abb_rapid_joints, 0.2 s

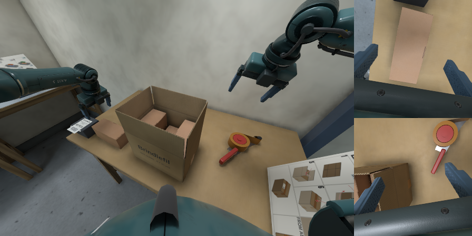R joints 127 62 -105 114 -84 86 77, 458 -273 397, 37 0 -93, -41 -89 -17, 100. L joints 104 34 -122 59 -84 72 81, 629 363 226, 17 24 -96, 85 -53 2, 110. Torso joints 481. Base. Head -4 41. Camera 113 -6 597, 75 -5 -66, -7 -100 0
T_ROB_R: MoveAbsJ [127.5,61.8,-105.2,113.8,-83.8,85.6,77.4], vmax, fine, tool0;
T_ROB_R: g_MoveTo 100.5;
T_ROB_L: MoveAbsJ [104.0,34.3,-122.2,59.1,-84.2,71.9,81.5], vmax, fine, tool0;
T_ROB_L: g_MoveTo 110.0;
Set_torso [481.3];
Set_base [0.0,0.0,0.0];
Set_head [-4.0,41.1];

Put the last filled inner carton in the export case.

T_ROB_R: MoveAbsJ [127.3,61.8,-105.3,113.8,-83.9,85.4,77.4], vmax, fine, tool0;
T_ROB_L: MoveAbsJ [99.9,32.9,-124.1,57.5,-84.1,67.1,82.5], vmax, fine, tool0;
Set_torso [482.4];
Set_base [0.0,0.1,0.0];
